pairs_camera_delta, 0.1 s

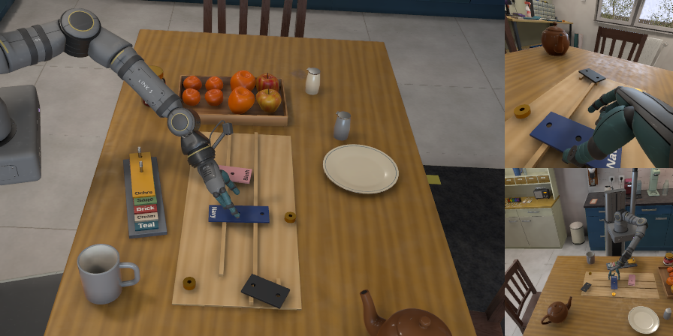R -38 78 1416, 55 63 55, 2 64 -76, 43, tips 13 1 105, 13 78 105, 5 36 62. Base. Camera 1027, 5 -76 -64

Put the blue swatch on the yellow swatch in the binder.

position x=+3 y=+19 z=+16 rotation rx=+0.0 ry=+0.3 rz=-0.4 grip=+1 thumb thumb_x=-1 thumb_y=+0 thumb_z=+0 index index_x=+0 index_y=+1 index_z=+0 middle middle_x=+0 middle_y=+0 middle_z=+0 | base forward=+0 left=+0 turn_left=+0.0
